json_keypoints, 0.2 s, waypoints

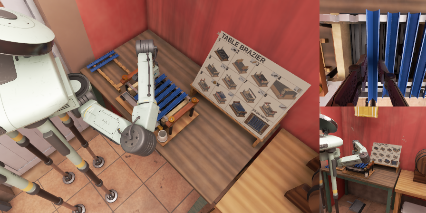R 552 -8 166, 7 2 -100, 27 -96 0, 21. Base. Camera 281 -621 1022, 25 48 -84, 89 -46 0
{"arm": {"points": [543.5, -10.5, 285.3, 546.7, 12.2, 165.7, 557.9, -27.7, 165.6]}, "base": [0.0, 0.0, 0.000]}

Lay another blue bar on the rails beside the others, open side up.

{"arm": {"points": [543.5, -10.5, 275.3, 547.4, 9.5, 155.7, 557.1, -24.9, 155.6]}, "base": [0.0, -0.1, 0.000]}
